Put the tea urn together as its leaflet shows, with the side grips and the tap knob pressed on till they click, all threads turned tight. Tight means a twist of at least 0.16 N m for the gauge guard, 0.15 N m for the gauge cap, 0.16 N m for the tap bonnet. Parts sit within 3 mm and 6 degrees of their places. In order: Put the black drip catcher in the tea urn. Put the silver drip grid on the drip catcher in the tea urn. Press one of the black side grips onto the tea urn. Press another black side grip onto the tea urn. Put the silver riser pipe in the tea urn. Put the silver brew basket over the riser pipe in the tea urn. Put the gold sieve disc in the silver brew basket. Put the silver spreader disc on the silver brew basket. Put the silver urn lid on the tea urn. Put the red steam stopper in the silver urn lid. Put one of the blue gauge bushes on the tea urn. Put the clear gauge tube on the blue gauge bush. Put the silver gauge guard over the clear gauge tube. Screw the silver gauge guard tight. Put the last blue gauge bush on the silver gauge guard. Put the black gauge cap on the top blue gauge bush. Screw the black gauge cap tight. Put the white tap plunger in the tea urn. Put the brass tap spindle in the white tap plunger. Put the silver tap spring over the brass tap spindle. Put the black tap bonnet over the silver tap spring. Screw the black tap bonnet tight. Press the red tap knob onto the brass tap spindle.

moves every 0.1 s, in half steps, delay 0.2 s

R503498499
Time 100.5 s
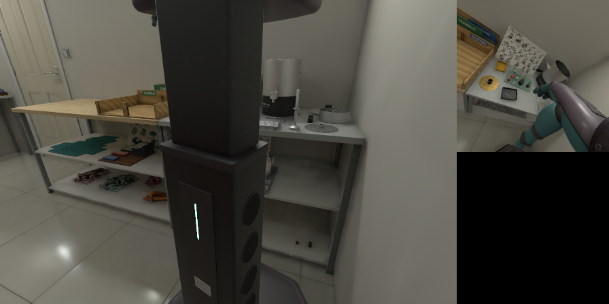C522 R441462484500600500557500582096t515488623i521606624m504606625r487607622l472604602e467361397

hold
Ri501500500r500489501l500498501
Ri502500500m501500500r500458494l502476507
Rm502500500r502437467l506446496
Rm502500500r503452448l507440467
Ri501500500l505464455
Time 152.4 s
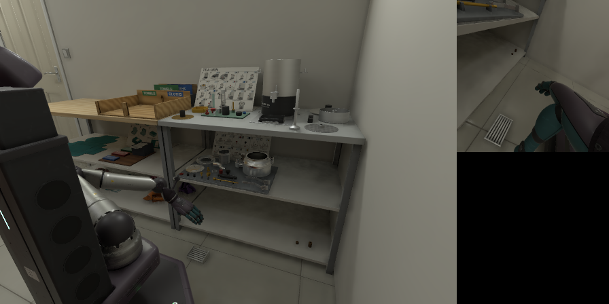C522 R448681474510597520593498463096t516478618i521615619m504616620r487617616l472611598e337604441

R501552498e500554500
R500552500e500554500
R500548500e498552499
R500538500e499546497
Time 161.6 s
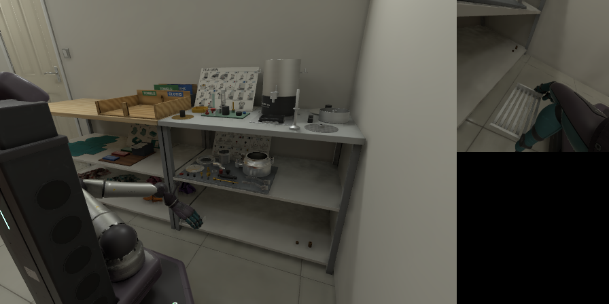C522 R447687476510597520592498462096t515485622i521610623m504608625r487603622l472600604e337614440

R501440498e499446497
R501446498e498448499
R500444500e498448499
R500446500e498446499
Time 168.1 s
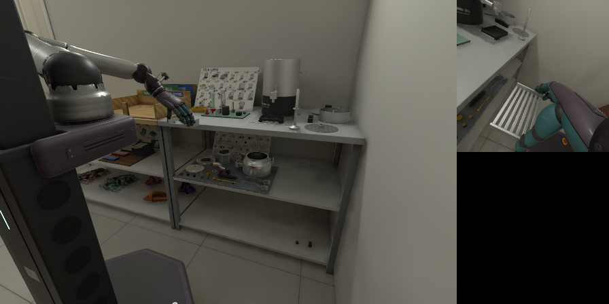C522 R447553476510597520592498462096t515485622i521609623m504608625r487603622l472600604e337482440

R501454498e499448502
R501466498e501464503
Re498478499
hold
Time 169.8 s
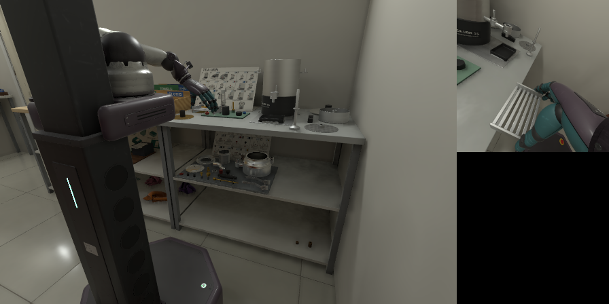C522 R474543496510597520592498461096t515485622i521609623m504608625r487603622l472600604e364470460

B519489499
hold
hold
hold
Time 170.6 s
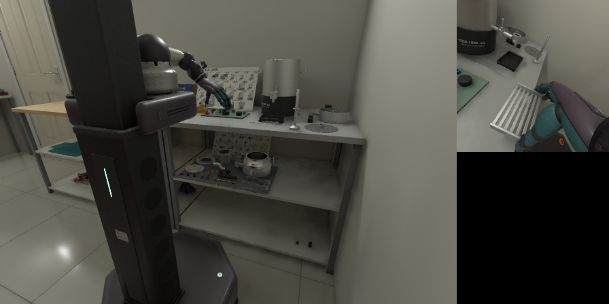C522 R487543505510597520592498461096t515485622i521609623m504608625r487603622l472600604e376470470

R503498497
R517500489
R537504479
R566508464503500499500
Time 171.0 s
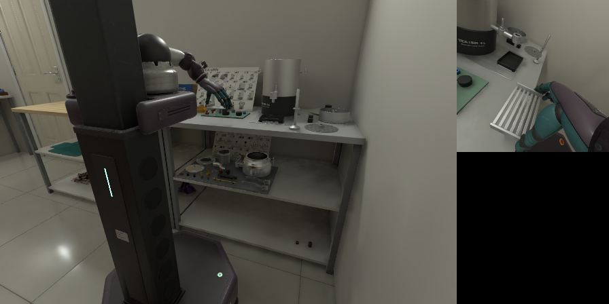C522 R487543505510597520592498461096t515485622i521609623m504608625r487603622l472600604e377470470

R590510453503498499500
R612512459t500522505i498486504m501489502e605448575
R627512470503498497500
R635512490
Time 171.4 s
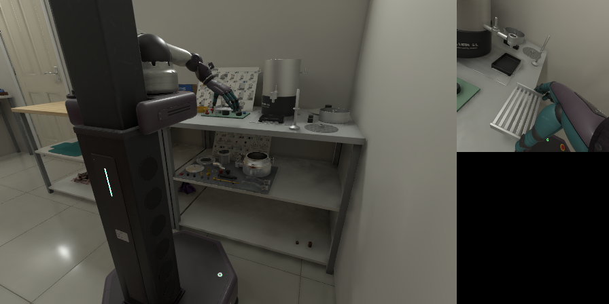C522 R498544500510597521592499462096t515485622i521609623m504608625r487603622l472600604e384465476

R638510506501498496500
R636508522501498496500
R635506532503498497500
R634506540503498497500
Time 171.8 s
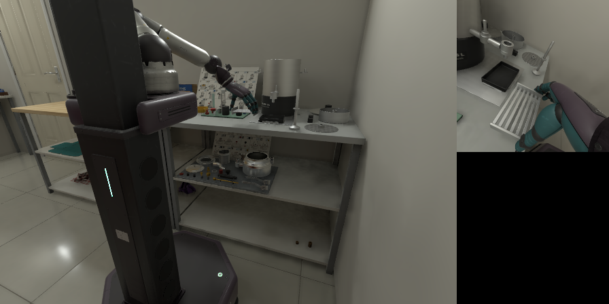C522 R519547499511597522593498463096t515485622i520609622m504608625r487603622l472600604e406457490

R631506544503498497500e617530541
R621510547503498497500e599544537
R604514549
R573518545
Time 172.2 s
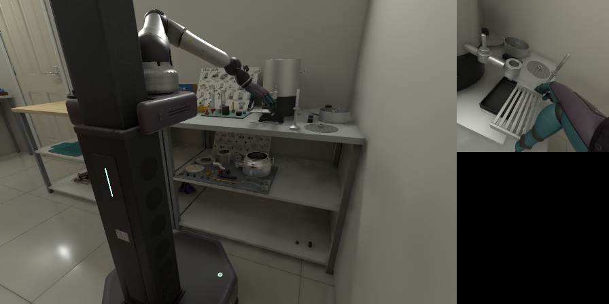C522 R541548506512597523593497464096t515485622i520609622m504608625r487603622l472600604e427458498

R544518539
R521514524
hold
hold
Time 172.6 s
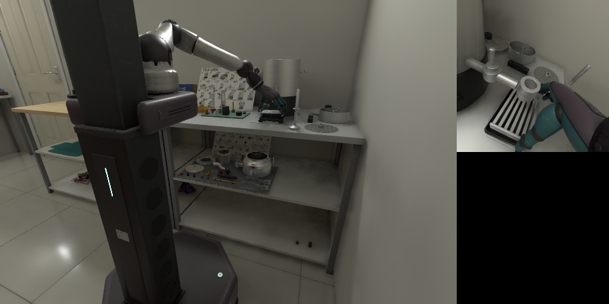C522 R553551514513596523593497464096t515485622i520609622m504608625r487603622l472600604e439466502

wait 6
R499498496
hold
hold
hold
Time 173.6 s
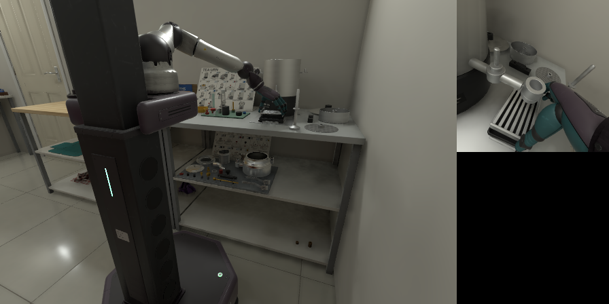C522 R553552515513596524593496464096t515485622i520609623m504608625r487603622l472600604e439468503

R499504497502498501500
R499512497
R499516497
R499516497t499521505i500486504
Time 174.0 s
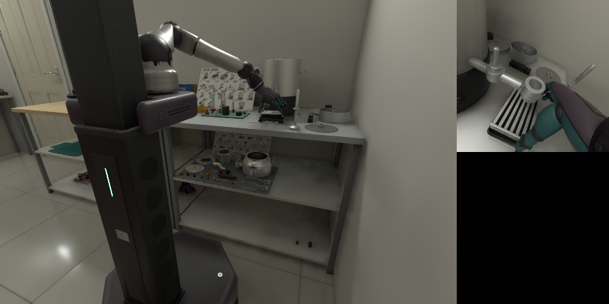C522 R553552515512596524593497464096t515485622i520609623m504608625r487603622l472600604e439468503

R499510497
hold
hold
hold
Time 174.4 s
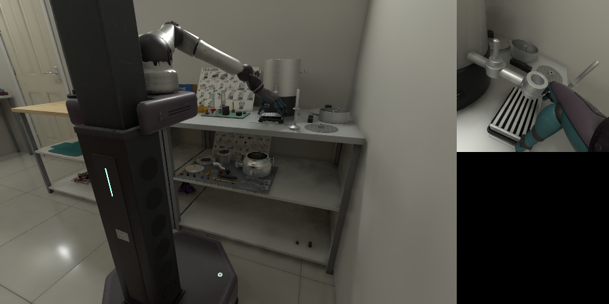C522 R553555515512596524594497465096t514484622i521609623m504608625r487603622l472600604e440468503

hold
R501506498
R501512498
R501514498
R499514496
R499512496
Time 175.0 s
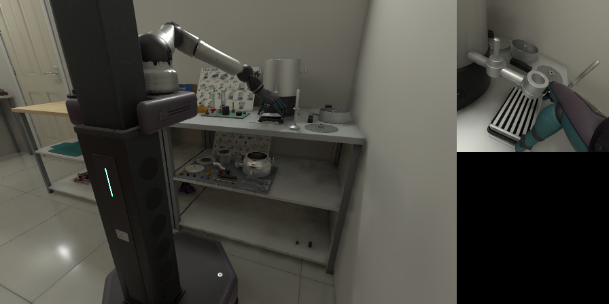C522 R553555515513596524594496465096t515484622i522609623m505608625r487603622l472600604e440468503

hold
hold
hold
hold
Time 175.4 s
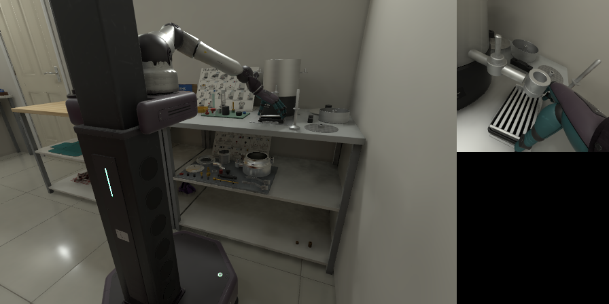C522 R553556515514596524594496465096t516484622i523609623m505608625r487603622l472600604e440469503

Rt499523505i497488503m499490501
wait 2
R500508494t499511503i499494502m500495501l500501500
Rt500499500i501500500m501500500
R500508494t500498499i500502499m500502499r500502500l500501499
Rt499497498i500504498m500504498r500505499l500503498
Rt499494495i499507495m499508494r500512495l500509494
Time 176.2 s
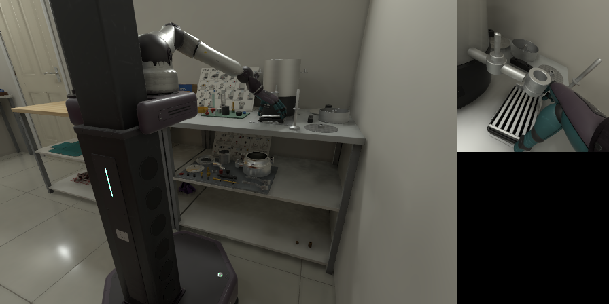C522 R553557515513596524594496465096t517481621i523610622m505609625r487603622l472601604e441469503

Rt498494496i499507495m499506496l500510493
Rt499497498i499502499r500507496l500508494
Rt499501500
Rt500502501
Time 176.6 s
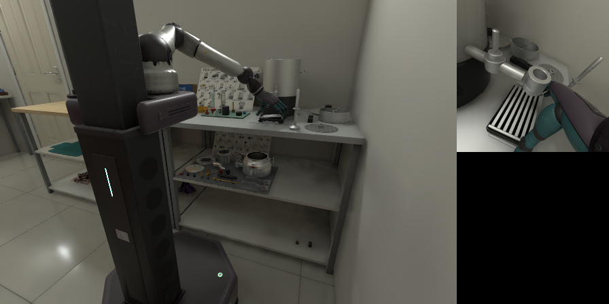C522 R553557514512596524594497465096t515475617i522617617m504616620r487614617l472610598e441469503

Rt500503501
R501492498
R501478498t500501500
R501466498
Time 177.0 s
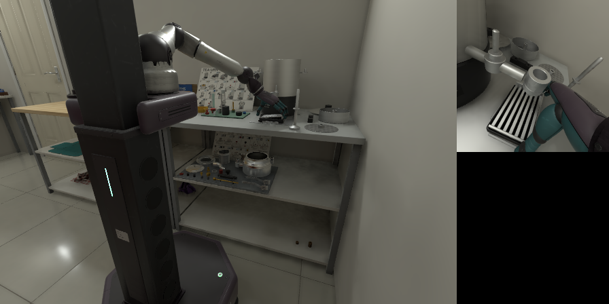C522 R553557514512596524594497465096t515478618i521616619m504616620r487616616l472613596e441469503

R501462498
R499468497
hold
hold
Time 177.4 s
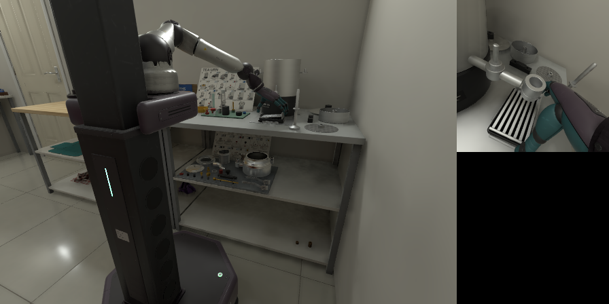C522 R553552515512596525594497465096t515478618i521616619m504616620r487616616l472613596e440467502

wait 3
R501498498
hold
hold
R501502498497500497500
R500506500492500493500
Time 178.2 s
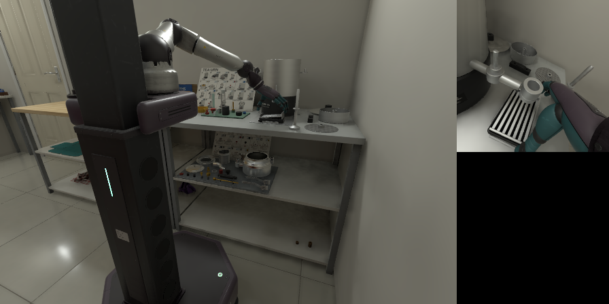C522 R553551515512596524594497465096t515478618i521616619m504616620r487616616l472613596e440466502

R497516501489498490500
R497524503487498489500
R497528501
R499528497
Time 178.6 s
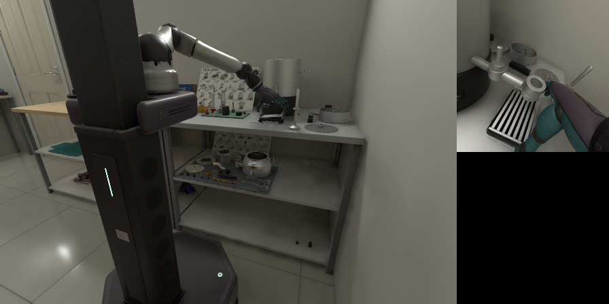C522 R553552515516597520593492465096t515478618i521616619m504616620r487616616l472613596e437470503

R499520497
hold
hold
R501500498t500505503i500493504m500494503r500495503l500494505
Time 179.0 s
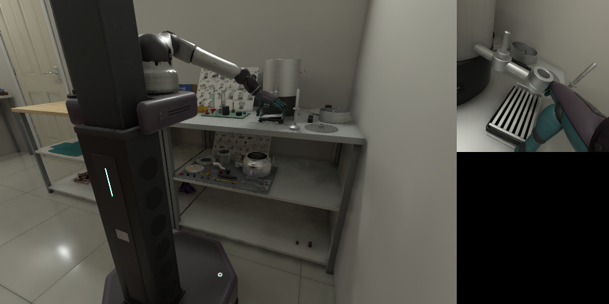C522 R553556515518597517593488466096t515478618i521616619m504616620r487616616l472613596e435476504

hold
Ri500492504m500495503r500495503l500495504
Rt500505503i500498501m500496503r500495503l500495504
Rt501500500m500496502r500495502l500495503
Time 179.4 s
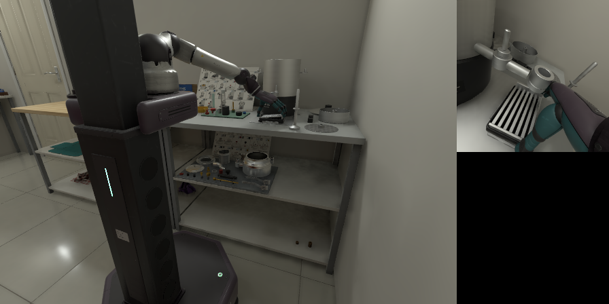C522 R553557515518597517593488466096t515482620i521611622m504611623r487612619l472608600e435476504

Rt500500499m500495501r500495501
Rt500506502i500496501m500499500r500495501l500498501
Rt499513504i500494502m500498500
Rt499518506i500492503m500497501r500498500
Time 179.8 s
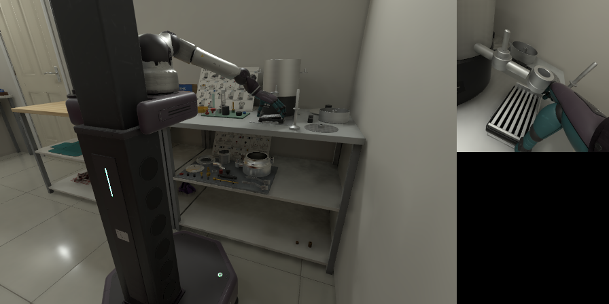C522 R553557515518597517593488466096t515482620i521610622m504607625r487605621l472603603e435476504

Rt500518505i499491503m500495501
Rm500494501
Rt501516504i499489504m500493501
hold
